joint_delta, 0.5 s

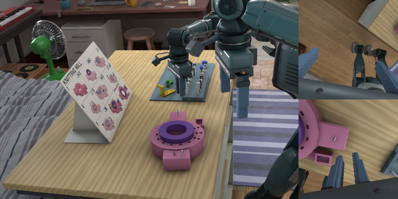R joints 76 59 -71 116 -94 99 41, 412 -252 126, 2 0 -100, 24 -97 1, 18. L joints 151 56 -121 94 -57 110 -145, 387 331 388, 0 0 -100, 0 -100 0, 110. Torso joints 387. Base. Camera 608 1077 800, -5 -89 -46, -99 11 -10

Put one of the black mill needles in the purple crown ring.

R463717535514529462451500 L500500500500500500500500 B500500500
